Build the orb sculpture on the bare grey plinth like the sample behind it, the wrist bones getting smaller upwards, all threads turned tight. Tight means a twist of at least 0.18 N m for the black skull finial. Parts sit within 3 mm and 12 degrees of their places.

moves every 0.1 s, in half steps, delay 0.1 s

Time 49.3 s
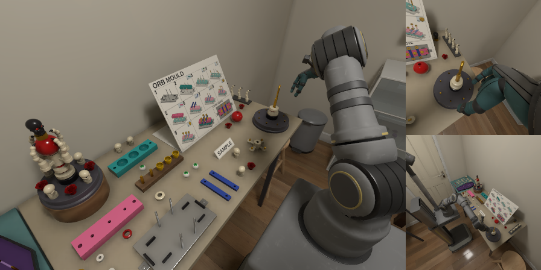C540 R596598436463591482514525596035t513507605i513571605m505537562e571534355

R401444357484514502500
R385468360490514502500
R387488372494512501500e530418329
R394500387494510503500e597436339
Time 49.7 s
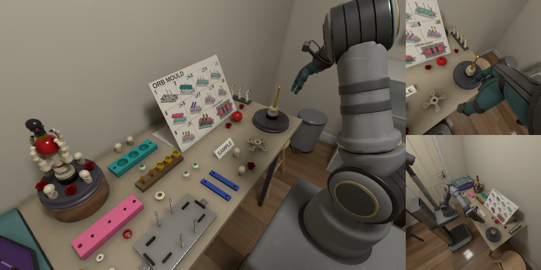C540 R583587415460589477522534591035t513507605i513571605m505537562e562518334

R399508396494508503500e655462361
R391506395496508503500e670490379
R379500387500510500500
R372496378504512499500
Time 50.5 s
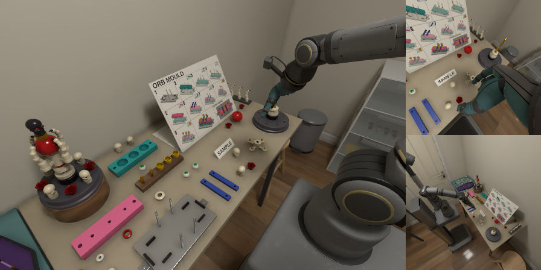C540 R546587377457588481533535588035t513507605i513571605m505537562e594513295

R367502369498514500500e499502482
R366502367498514500500
R366502367498514500500
R366502365498514500500
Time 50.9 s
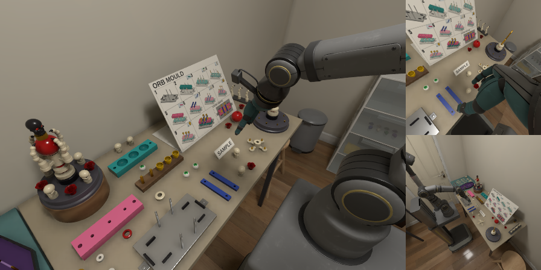C540 R526586357456589485540534585035t513507605i513571605m505537562e594514290

R364502365496514501500
R364502365496514501500
R362504365496514501500
R362512367498514500500
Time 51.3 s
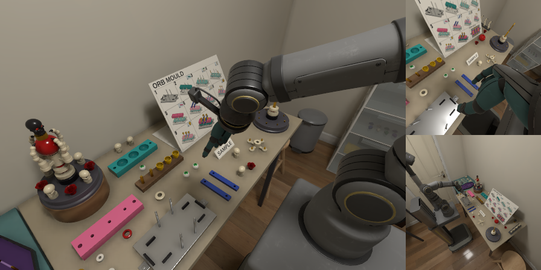C540 R505586336455589489547533582035t513507605i513571605m505537562e586511294

R359524372500514498500
R357546386503514495500e323526574
R358572404509514493500
R366604432515512490500
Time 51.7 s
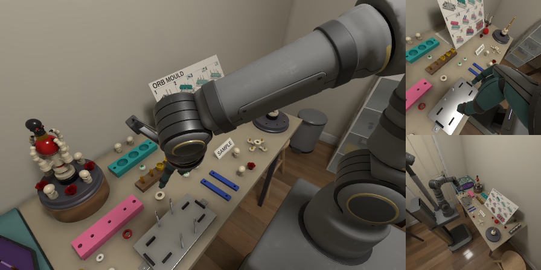C540 R483589316456590493553532579035t513507605i513571605m505537562e564511305

R378630458520512487500
R395652490524510484500
R411662514526510482500
R428660529525508480500
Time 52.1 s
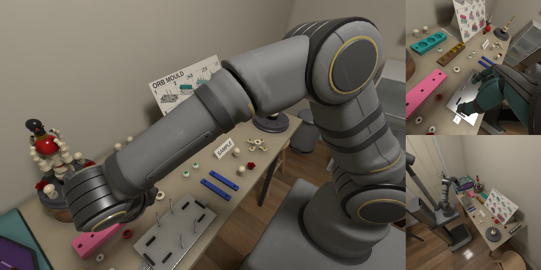C540 R463606307462593504560521577035t513507605i513571605m505537562e534525309

R440648533524506482500
R456620531518504485500
R470590527515502490500
R483556519
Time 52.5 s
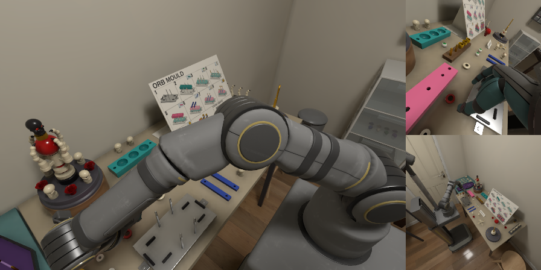C540 R453630312472595517564505576035t513507605i513571605m505537562e516548304

hold
hold
hold
hold
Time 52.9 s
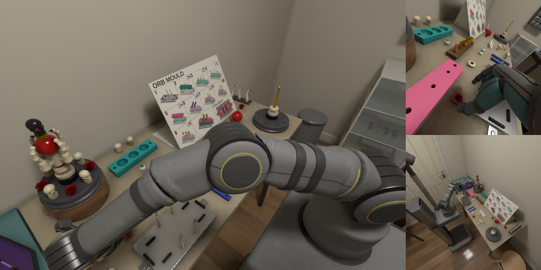C540 R451637314475595521565500576035t513507605i513571605m505537562e513556302

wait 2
R497512505t500504500i500495500
R491526507
R487544510t500504500i500495500
R487552510t500504500
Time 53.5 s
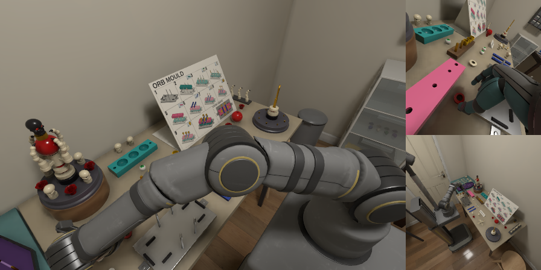C540 R450639314475594521565500576030t513510605i513567605m505537562e513557302

R493552507t500504500i500496500
R497544507t500501500i500499500
R501528504t500503500i500496500
Rt499500500i500501500
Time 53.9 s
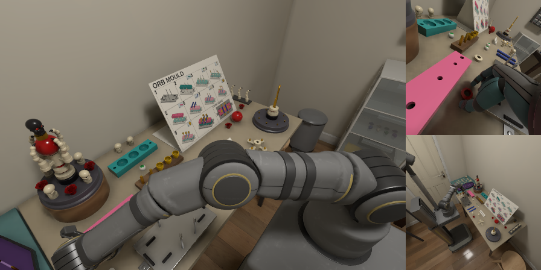C540 R448647315475595521565500576025t513513605i513564605m505537562e511564301

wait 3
Ri500501500
Rt499506500i500494500
Rt499511500i500489500
R500502502t499512500i500488500
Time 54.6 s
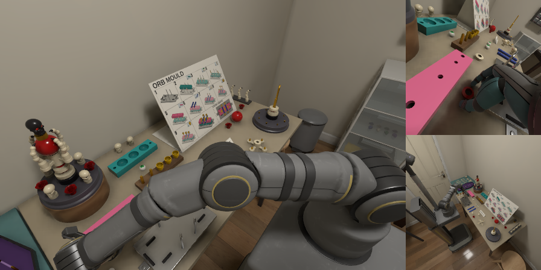C540 R448648315475594521565500576024t513514605i513564605m505537562e511565301

Rt499505500i500496500
Rt500509498i501492498m500500499
Rt501514496i502487496m500500497
Rt501518495i502484495
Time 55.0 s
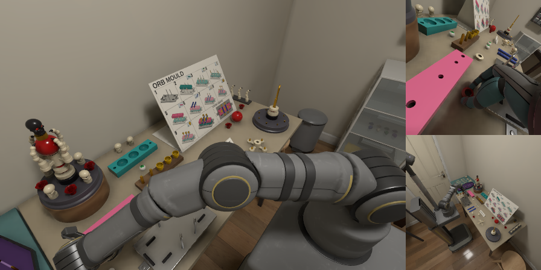C540 R448647315474594521565501576013t513520605i513555605m505537562e511565301

Rm500500497
R503488504i502484495m500500497
R505466505e504474512
R513436520t500515496i502487496m500500497e512442524
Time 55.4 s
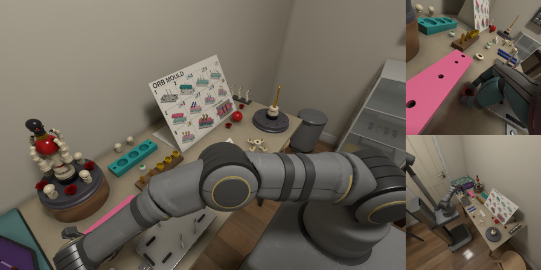C540 R448648315475594521565500576011t514522605i513554605m506537558e511565301

R527408544500498500500t500510498i502492498e524406541
R543386568t500508498i501494498m500500498
R556372589500496500500t500509498i501493498m500500498
R564366597t500511497i501490497
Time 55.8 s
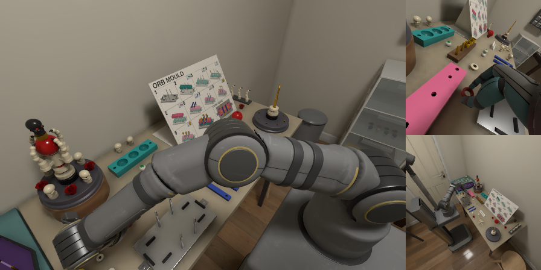C540 R451636320474594521564500577011t513522605i513554605m506537555e514553306

R569364605500496498500t501512497i502488497m500501498
R573370608500496498500t501513496i502487496
R578376613500494498500t501515496i502485495
R587388618t502516495i503484494
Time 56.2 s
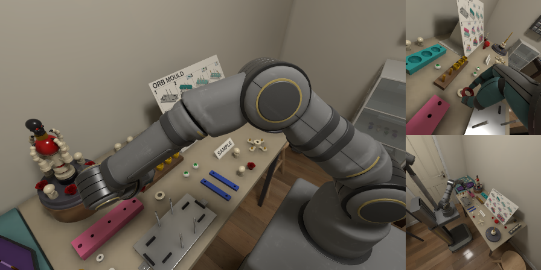C540 R461615336474594520562501578011t513522605i513555605m506538553e527533314

R596402625502494500500i503484494
R605418628502492500500
R613434630502492500500
R619452631500490498500
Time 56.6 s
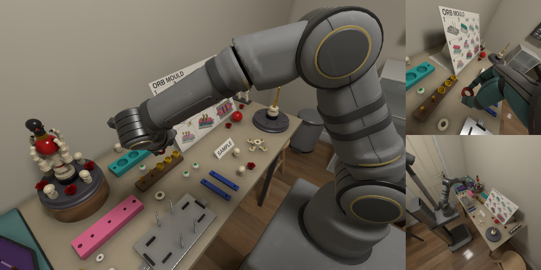C540 R475599355473594519559500581011t513522604i514554605m506538553e544519316

R624468633500490498500
R628480632500490498500
R630490632500490500500t501512497i500490497
R631496632500490500500t501507498i500494498
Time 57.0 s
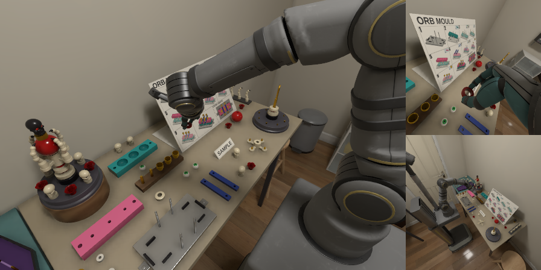C540 R494592375473595518555500584011t513522604i514554605m506538553e558513315

R631498632500490500500
R631498632502488500500
R631498630502488500500
R633500629502488500500
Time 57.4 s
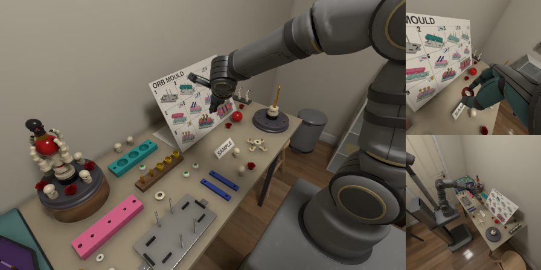C540 R514592396472595516550501587012t514522604i513555605m506538553e565511315

R633500627500490500500t501509498i501491498
R637502627500490500500t501511498i501489498
R638500624502490500500t501513497i502488497e526518565
R642502622502490500500t501511498i502489497
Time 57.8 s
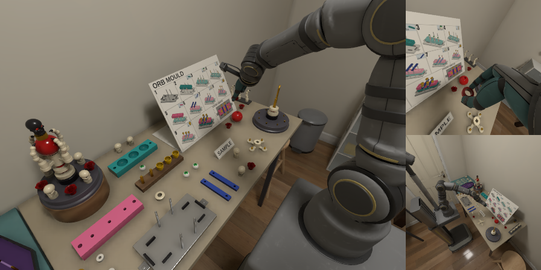C540 R534592416470595513544501590012t514522604i513555605m506538553e567512321

R645502617502492500500t501512497i502487496
R649504613502492500500t501513496i502486495
R652506608502492500500t501509498i501491497
R649506601502492500500t501511497i502490497
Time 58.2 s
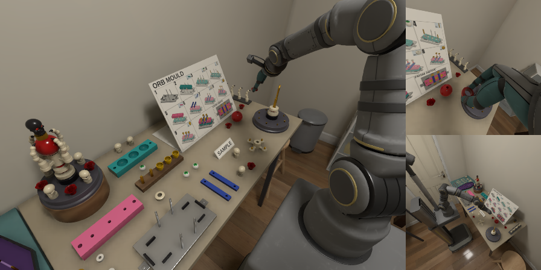C540 R556593434470595512540501592011t514522604i513554605m506538553e574516333

R640508592t501513497i502488497
R619506575502494500500t501514496i502486496
R592506557t501512497i502488496
R562504537t500510498i501489497
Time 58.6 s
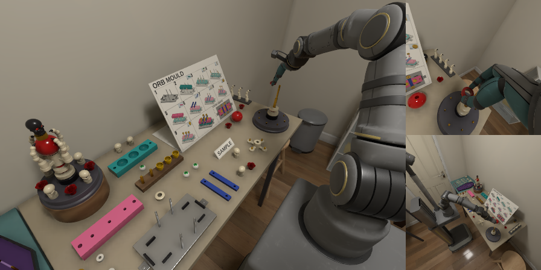C540 R579594449469595511537501593011t514522604i513555605m506538553e586525344

R534502521t500507499i501493498
hold
Rt500508498
hold
